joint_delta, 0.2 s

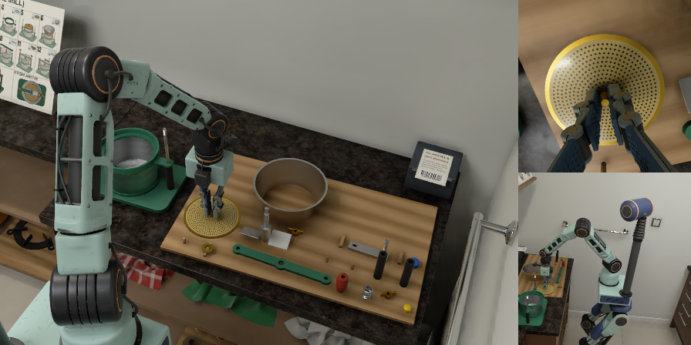R joints -28 37 -35 112 31 41 -29, 483 -7 856, 0 -1 -100, 4 -100 1, 11. Torso joints 336. Base. Camera -432 -477 2013, 66 25 -71, 38 -92 2

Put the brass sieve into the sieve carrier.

R484471479496474530520489 B500500500
